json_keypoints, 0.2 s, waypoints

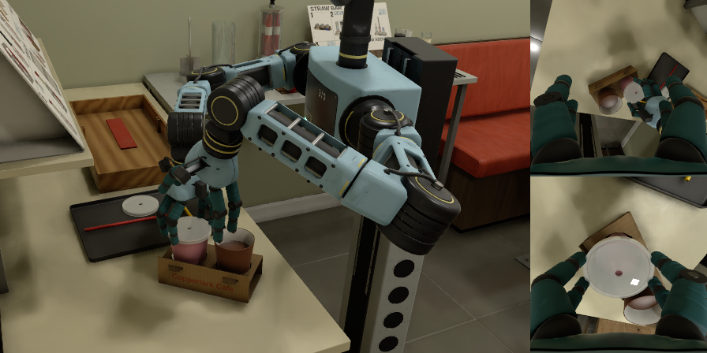R 424 117 122, -1 0 -100, -87 -50 0, 76, tips 19 -46 131, 19 46 131, -19 48 131, -19 -48 131. L 428 285 272, 22 -27 -94, 60 -72 35, 112, tips 19 65 131, 19 -66 132, -19 -66 131, -19 66 131. Base. Camera 544 1107 769, -24 -85 -47, -97 24 5
{"right": {"points": [424.8, 116.5, 242.2, 465.7, 140.5, 122.0, 382.7, 92.8, 122.4], "thumb": [19.2, -45.8, 130.8], "index": [18.6, 46.0, 131.2], "middle": [-18.6, 47.8, 131.3], "ring": [-18.6, -48.2, 131.2]}, "left": {"points": [401.5, 317.1, 384.2, 467.8, 237.9, 294.3, 388.3, 332.6, 248.8], "thumb": [18.6, 65.4, 130.9], "index": [18.6, -66.0, 131.5], "middle": [-18.6, -65.6, 131.0], "ring": [-18.6, 65.5, 131.1]}, "base": [0.0, 0.0, 0.000]}

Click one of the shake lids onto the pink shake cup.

{"right": {"points": [424.3, 116.7, 242.3, 457.2, 135.9, 122.3, 390.9, 97.8, 122.4], "thumb": [19.2, -40.9, 130.8], "index": [18.6, 39.0, 131.2], "middle": [-18.6, 39.8, 131.3], "ring": [-18.6, -40.2, 131.3]}, "left": {"points": [401.6, 317.3, 384.1, 467.8, 238.1, 294.2, 388.3, 332.7, 248.7], "index": [18.6, -65.9, 131.6], "middle": [-18.6, -66.0, 131.5], "ring": [-18.6, 65.3, 131.6]}, "base": [-0.1, 0.0, 0.000]}
